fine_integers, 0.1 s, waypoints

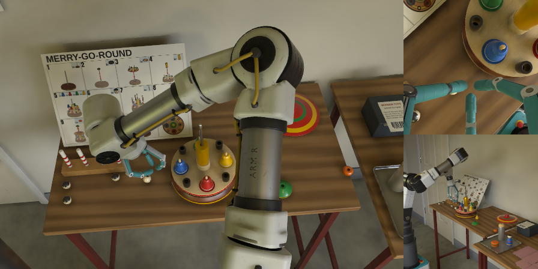R 503 -73 101, 10 -23 -97, -98 -18 -6, 12, tips 0 -12 200, 10 6 199, -10 6 200. Base. Camera -40 -152 979, 58 -7 -81, -18 -98 -4
50312,-7328,10113,23039,-19385,3458,1150,0,-1238,19964,1042,600,19925,-1037,615,19957,0,0,0

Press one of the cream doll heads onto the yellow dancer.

50324,-5142,6106,24700,-15663,6716,1159,0,-1200,19962,973,568,19908,-964,584,19939,4,-10,-1
